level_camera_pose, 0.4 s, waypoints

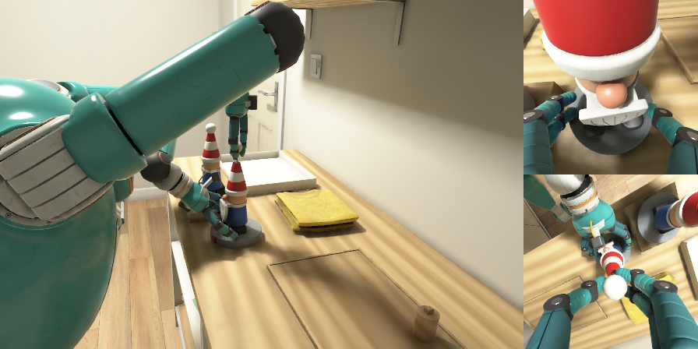R -51 270 861, 0 100 0, 9 0 100, 10, tips 0 -13 145, 12 14 146, -12 14 146. L -67 458 860, 70 69 20, 20 7 -98, 92, tips 0 55 145, 12 -54 147, -12 -54 146. Base. Camera 499, 1 35 93, 100 -3 0
R487567465500600500509500600010t500500500i500500500m500500500 L483615465570569520520507402092t500500500i500500500m500500500 B500500500

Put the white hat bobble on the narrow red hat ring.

R495565457499600500519500598004t500503499i500497499m500497499 L483616465569570520520509402097t500504500m500499500
